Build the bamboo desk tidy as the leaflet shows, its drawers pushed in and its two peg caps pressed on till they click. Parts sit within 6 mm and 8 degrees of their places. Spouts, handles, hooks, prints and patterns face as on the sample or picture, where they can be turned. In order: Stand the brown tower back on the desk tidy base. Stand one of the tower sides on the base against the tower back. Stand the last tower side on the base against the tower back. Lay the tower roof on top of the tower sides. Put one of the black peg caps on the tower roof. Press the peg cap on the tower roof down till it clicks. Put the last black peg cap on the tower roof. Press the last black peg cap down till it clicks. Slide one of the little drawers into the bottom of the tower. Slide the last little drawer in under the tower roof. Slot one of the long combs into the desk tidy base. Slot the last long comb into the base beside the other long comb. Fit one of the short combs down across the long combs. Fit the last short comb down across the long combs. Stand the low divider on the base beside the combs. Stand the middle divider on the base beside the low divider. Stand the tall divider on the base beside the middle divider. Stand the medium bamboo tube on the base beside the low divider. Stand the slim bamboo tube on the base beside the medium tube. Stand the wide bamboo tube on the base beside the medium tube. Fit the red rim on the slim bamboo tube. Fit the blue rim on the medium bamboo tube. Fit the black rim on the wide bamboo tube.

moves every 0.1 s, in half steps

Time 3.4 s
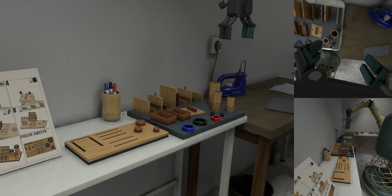C517 R589523535500600499585501552112e699423512

hold
B500500506
B500500520
R496500499 B500500537
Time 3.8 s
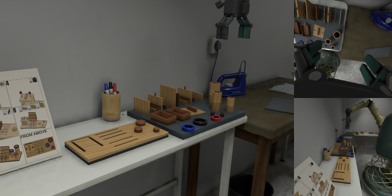C517 R583523533499600499583501555112e696423513

B500500552
R496500499 B500500560
B500500559
B500500551
